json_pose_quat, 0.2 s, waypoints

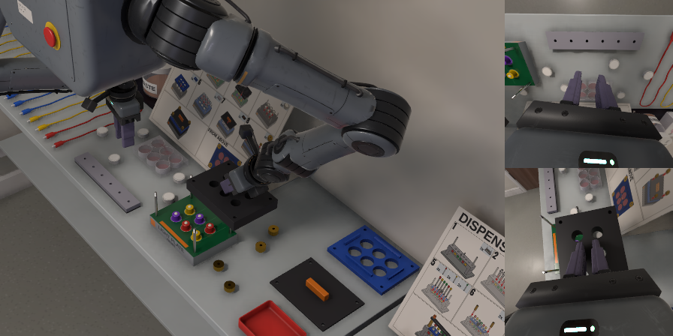R 283 -65 152, 0 66 -75, 100 0 -1, 16. L 200 239 131, 0 0 -100, 17 99 0, 29. Base. Camera -609 -1149 1381, 51 58 -64, 77 -63 4
{"right": {"position": [0.283, -0.065, 0.152], "rotation": [0.251, -0.663, -0.660, -0.248], "gripper": 0.016}, "left": {"position": [0.200, 0.239, 0.131], "rotation": [0.002, -0.086, -0.996, 0.001], "gripper": 0.029}, "base": [0.000, 0.000, 0.000]}

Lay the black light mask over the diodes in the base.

{"right": {"position": [0.269, -0.051, 0.154], "rotation": [0.253, -0.663, -0.660, -0.249], "gripper": 0.000}, "left": {"position": [0.201, 0.239, 0.131], "rotation": [0.002, -0.085, -0.996, 0.001]}}
